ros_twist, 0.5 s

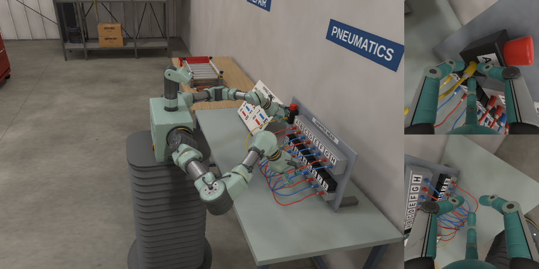R 450 -432 328, 61 0 -79, -79 0 -61, 32, tips 0 -24 146, 21 12 147, -20 12 147. L 723 167 259, 81 1 -59, 59 0 81, 28, tips 0 19 145, 21 -11 147, -20 -11 147. Base. Camera -150 -1290 1112, 21 83 -52, 97 -23 4

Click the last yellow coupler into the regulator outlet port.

right_twist: {linear: {x: 0.001, y: 0.000, z: 0.000}, angular: {x: 0.00, y: 0.00, z: 0.00}}
right_gripper: {position: 0.031}
right_thumb: {thumb_x: 0.000, thumb_y: 0.000, thumb_z: 0.000}
right_index: {index_x: 0.000, index_y: 0.000, index_z: 0.000}
right_middle: {middle_x: 0.000, middle_y: 0.000, middle_z: 0.000}
left_twist: {linear: {x: -0.118, y: 0.037, z: 0.088}, angular: {x: 0.00, y: 0.00, z: 0.00}}
left_gripper: {position: 0.045}
left_thumb: {thumb_x: 0.000, thumb_y: 0.014, thumb_z: -0.001}
left_index: {index_x: 0.014, index_y: -0.008, index_z: 0.000}
left_middle: {middle_x: -0.015, middle_y: -0.008, middle_z: 0.000}
cmd_vel: {linear: {x: 0.000, y: 0.000}, angular: {z: 0.000}}
